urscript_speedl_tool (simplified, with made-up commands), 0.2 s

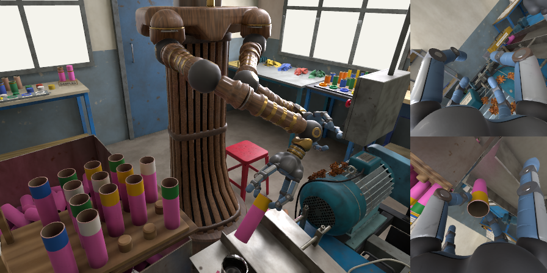R 212 615 735, -56 71 -42, 59 -1 -81, 46, tips 0 -34 178, 124 0 174, 0 32 178, -116 0 177. L 517 513 1012, 20 0 -98, -98 0 -20, 79, tips 0 50 179, 49 0 179, 0 -49 179, -49 0 179. Base. Camera 1598, 0 45 89, 100 -1 0

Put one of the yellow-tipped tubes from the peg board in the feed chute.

right: speedl(in_tool([0.133, -0.003, 0.085, 0.02, 0.55, 0.00]), a=5)
right: rq_move(214)
right: set_thumb([0.000, 0.000, 0.000])
right: set_index([0.000, 0.000, 0.000])
right: set_middle([0.000, 0.000, 0.000])
right: set_ring([0.000, 0.000, 0.000])
left: speedl(in_tool([0.000, 0.000, 0.000, 0.00, 0.00, 0.00]), a=5)
left: rq_move(152)
left: set_thumb([0.000, 0.000, 0.000])
left: set_index([0.000, 0.000, 0.000])
left: set_middle([0.000, 0.000, 0.000])
left: set_ring([0.000, 0.000, 0.000])
set_base([0.000, 0.000, 0.00])
